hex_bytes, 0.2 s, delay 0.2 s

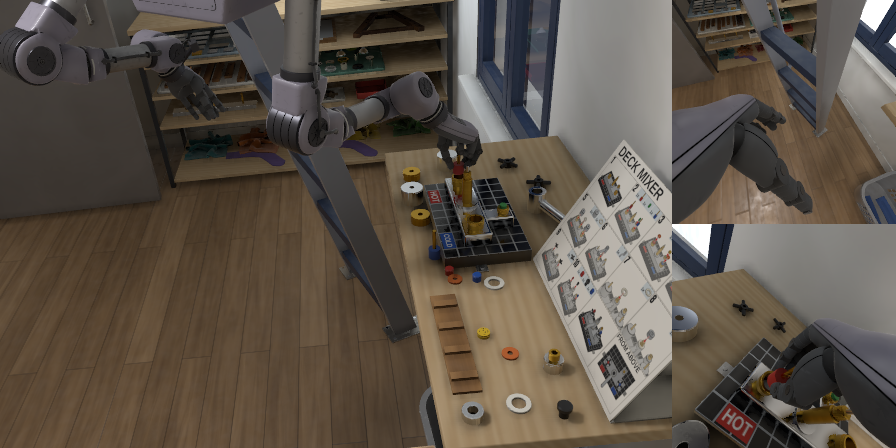R 209 752 1333, 0 100 0, 99 0 17, 18, tips 15 30 124, 22 62 125, 5 62 125, -12 42 56, -28 40 51. L -362 649 1503, 48 84 -25, 8 -33 -94, 96, tips 15 12 123, 26 -105 124, 5 -106 125, -16 -106 122, -40 -102 103. Base. Camera 867, -5 56 83, 100 10 0

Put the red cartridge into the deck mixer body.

80C810851800800800F7D800800800800800800800800800800800800800800800800800800800800800000800800800800800800800800800800800800800800800800800800
